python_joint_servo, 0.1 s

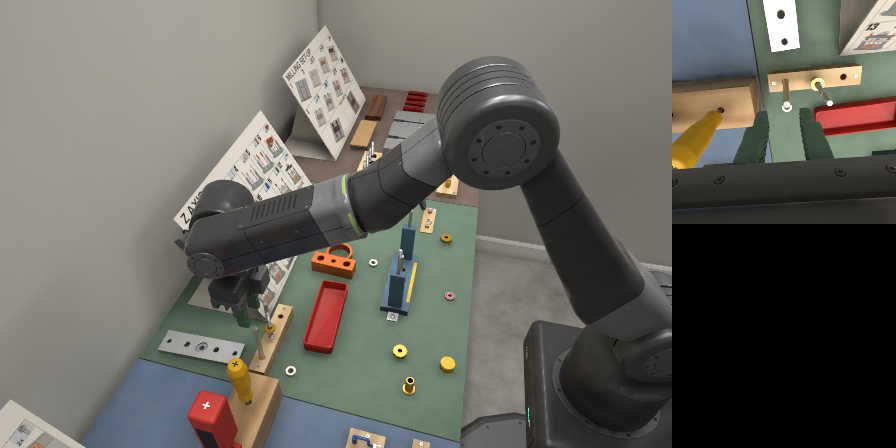R joints -13 49 63 0 68 13, 666 67 179, 0 -1 -100, -1 -100 1, 30. Torso joints 481. Base. Camera 382 483 811, 21 -71 -67, -96 -27 -2
arm.servo_j([-0.219, 0.847, 1.105, -0.005, 1.190, 0.229])
arm.gripper.move(0.030)
torso.move(0.481)
base.move(0.000, 0.000, 0.000)

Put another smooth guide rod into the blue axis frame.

arm.servo_j([-0.218, 0.857, 1.117, -0.004, 1.165, 0.228])
